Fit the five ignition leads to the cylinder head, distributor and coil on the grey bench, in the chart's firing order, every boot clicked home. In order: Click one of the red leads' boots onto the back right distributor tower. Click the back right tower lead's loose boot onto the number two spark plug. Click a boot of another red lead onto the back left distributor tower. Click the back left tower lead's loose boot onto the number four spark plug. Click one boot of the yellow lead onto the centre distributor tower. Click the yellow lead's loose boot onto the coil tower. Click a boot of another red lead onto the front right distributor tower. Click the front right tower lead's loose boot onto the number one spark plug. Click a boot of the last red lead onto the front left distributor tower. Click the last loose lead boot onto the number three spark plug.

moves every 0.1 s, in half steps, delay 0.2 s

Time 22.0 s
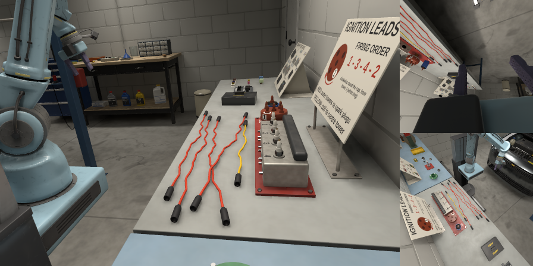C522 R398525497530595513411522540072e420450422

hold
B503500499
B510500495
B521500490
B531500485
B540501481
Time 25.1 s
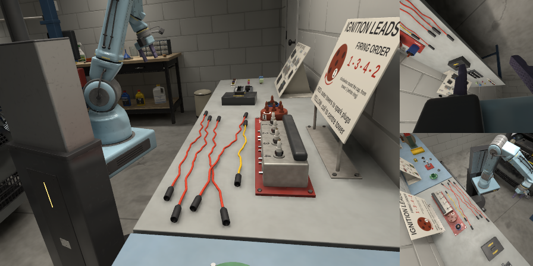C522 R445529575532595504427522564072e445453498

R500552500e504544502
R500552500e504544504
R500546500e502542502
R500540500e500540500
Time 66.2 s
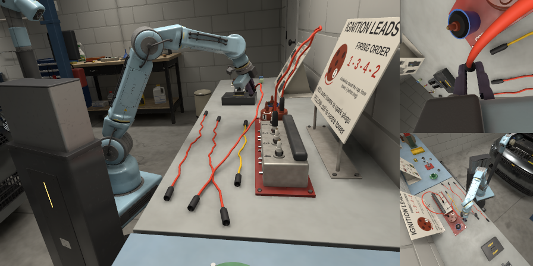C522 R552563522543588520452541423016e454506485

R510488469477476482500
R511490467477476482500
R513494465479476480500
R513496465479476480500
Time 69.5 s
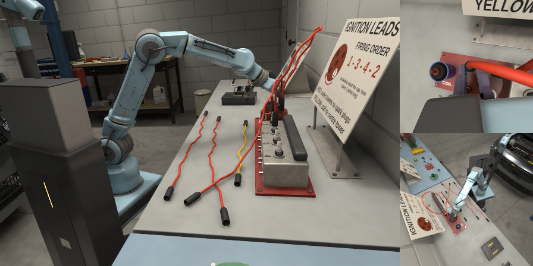C522 R572567500571570511517499401016e459509477

hold
R502518500
R500534500
R500538500
R502536500
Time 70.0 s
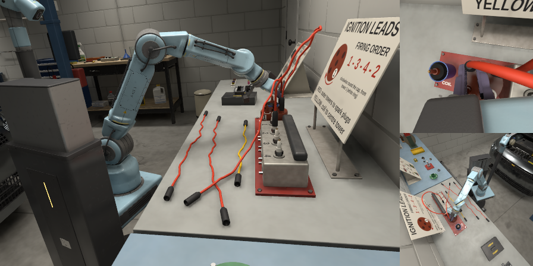C522 R572569500572569511517499401016e459509477

R502530500
hold
hold
R502514500
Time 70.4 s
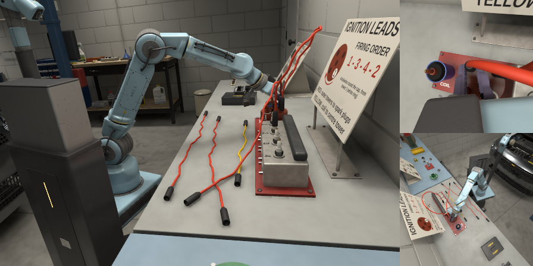C522 R572569500573568511517498401016e459509478

R502500500e505504488
R502498500
hold
R500496500
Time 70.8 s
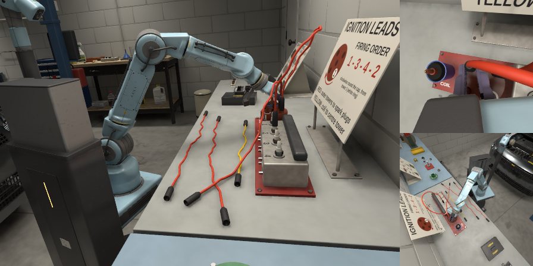C522 R572569500571569511517499401016e460510476

hold
R500498500500500500510
hold
hold
hold
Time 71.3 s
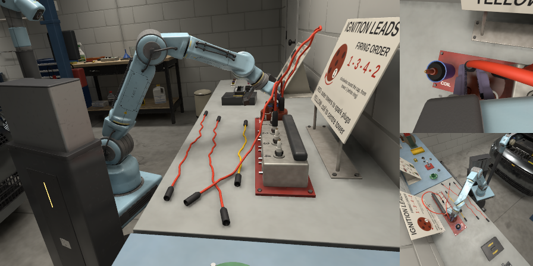C522 R572569500571570512517499401020e460510476

hold
hold
hold
hold
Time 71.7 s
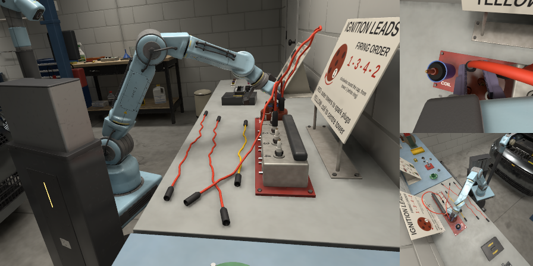C522 R572569500571570512517499401026e460510476

R500502498
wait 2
R476482494498500502504
R449464488496498506500
R426462476491494515500
R419478464486490527500
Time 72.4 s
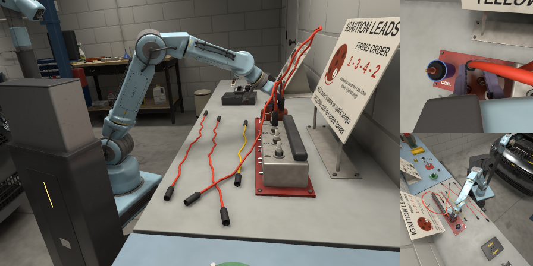C522 R567565499570571511518498402030e455507476

R418490449484488531500
R420500440483486533500
R429510430483486533500
R436516423481488533500
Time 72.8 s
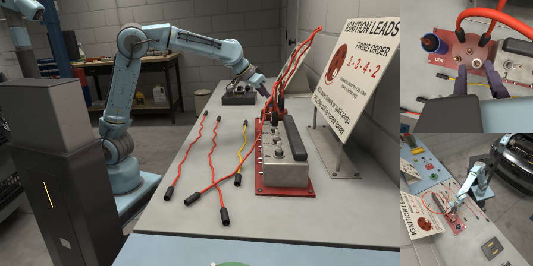C522 R551562490555583507525492403030e443503473

R436518419481488535500
R436518417483488535500
R438518417483488533500e491500481
R438518415481486533500e495502482
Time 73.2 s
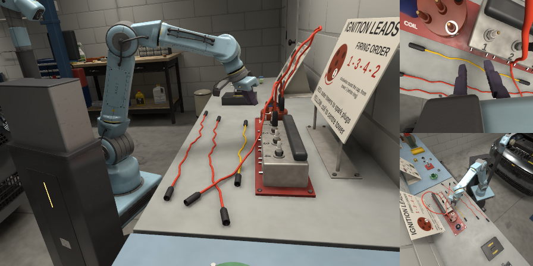C522 R535566471530595499538487408030e440502471

R440518417481486533500e497502484
R440518417481488533500
R442520415481488533500
R443520413481488533500
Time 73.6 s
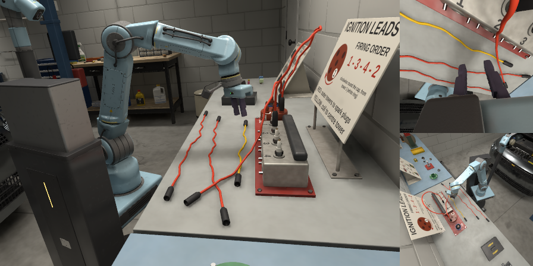C522 R522570453507599488549486414030e439502467

R445522413483488533500
R445522413483488533500
R447522414481488533500
R446520416482488531500
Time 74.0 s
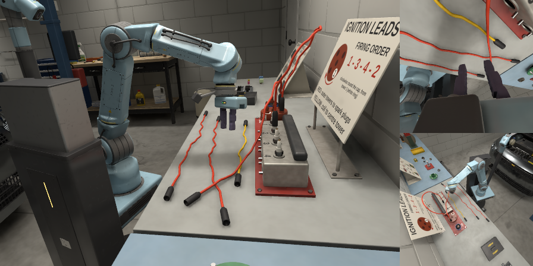C522 R511574436487596477559488420030e440503464

R449520414482488531500e510510475
R449520414481488533500
R449520414481488533500
R452520418484488529500
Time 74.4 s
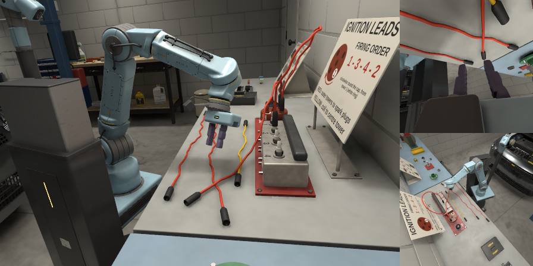C522 R499578417468587462568493427030e443505459

R465524437488492519500
R477528458493494511500
R490520479
hold
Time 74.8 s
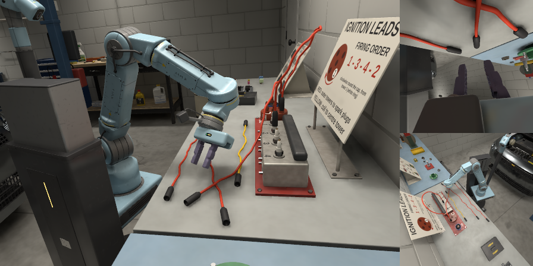C522 R489584402456575451574500432030e446507455

R500502500
hold
R500500500
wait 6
R499528486
R498556472500502502500e523522464
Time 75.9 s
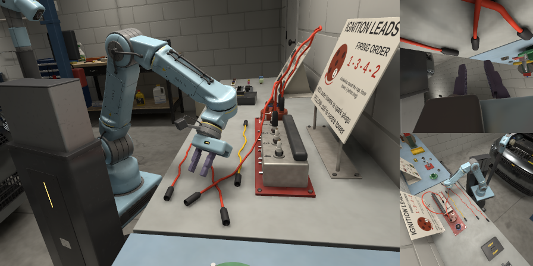C522 R488585400455574450574500433030e446508454

R496556470
R492538477
R487528483
R487524485
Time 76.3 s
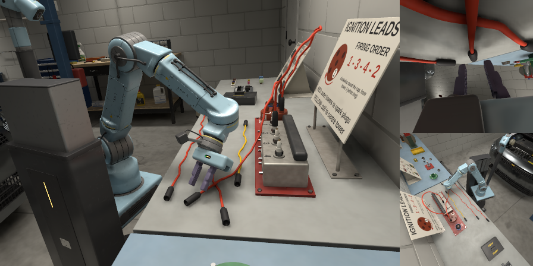C522 R488595395454574451574501432030e450512448

R493512491
R498504496
hold
R500500500500500500470
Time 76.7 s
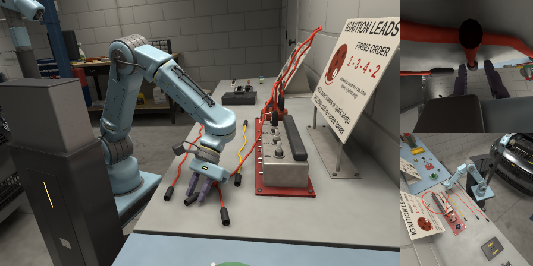C522 R486599392454574451574500432030e450512446

hold
hold
hold
hold
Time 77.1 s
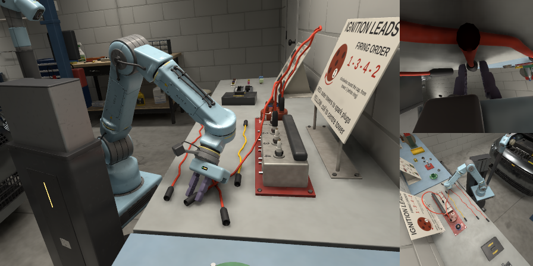C522 R486599392454574451574500432016e450512446

hold
hold
hold
hold
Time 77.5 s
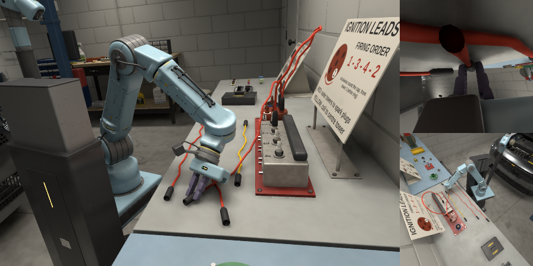C522 R486599392454574451574500432015e450512446

hold
R502480502501504492500
R506460504501508484500
R510454505504514478500
R513460507506518472500
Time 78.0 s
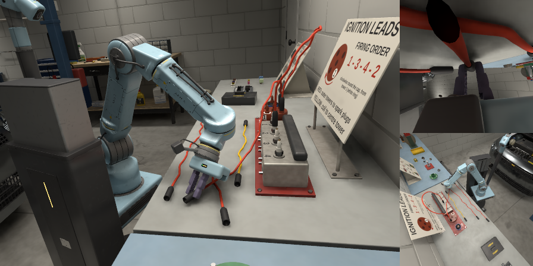C522 R486593393458578453571495429015e447510448

R517462509506518468500
R519462512506518468500
R523466512508520469500
R527466512506520468500
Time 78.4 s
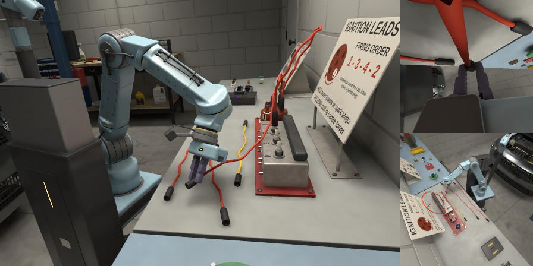C522 R490586395470587461559485421015e441507451

R529468514506518468500
R533470515506518468500
R533470517506520468500e480494502
R535470517506520468500e480494504
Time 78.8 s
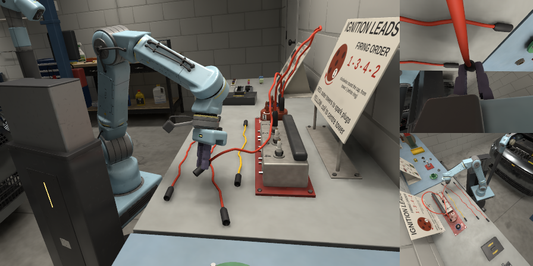C522 R496579398487594469542477412015e437505453

R533470515506518468500
R537472517506518468500
R535474515506518468500
R537476515506518468500
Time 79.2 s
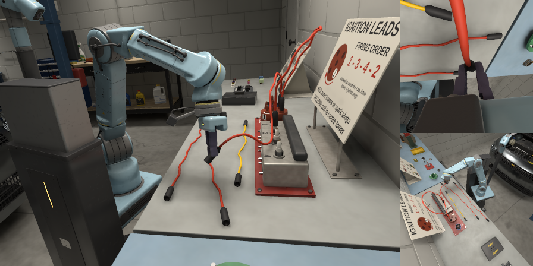C522 R505572401508596474520473406015e433503455

R539478515506520468500
R539478515506520468500
R541478517507518466500
R541482517506518468500
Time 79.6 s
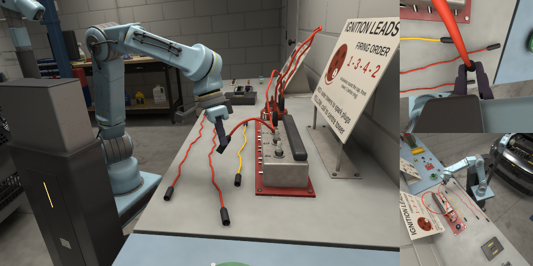C522 R512567404525594476502475403015e431502457

R543484515506520468500
R545484514506518468500
R545484516506518468500
R545486516506520468500
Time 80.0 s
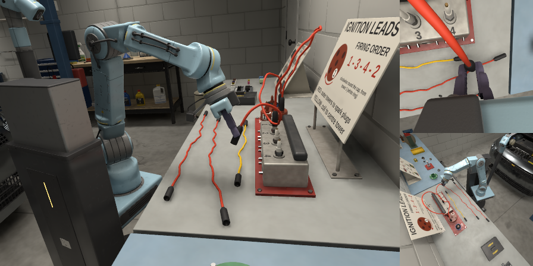C522 R523563408545586475481482403015e430501460

R543486515506520468500
R543486515506518468500
R541486513506518468500
R541490509506518470500
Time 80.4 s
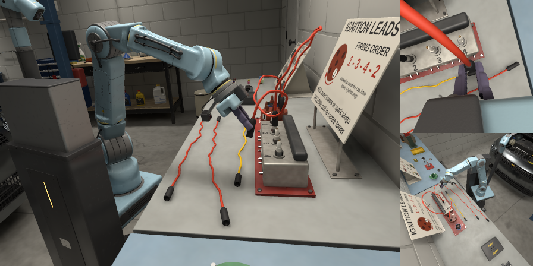C522 R533560411561574471464494407015e431501461

R538500501503512482500
R535510493500504494500
R523508492
hold
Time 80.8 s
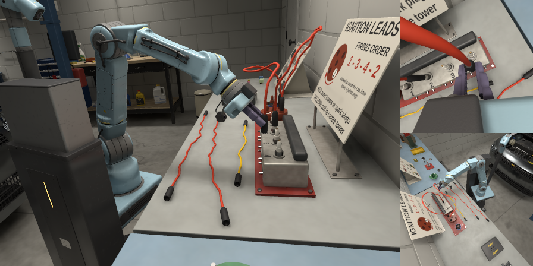C522 R541560411567568468457500410015e435502461

R500500500
hold
hold
hold
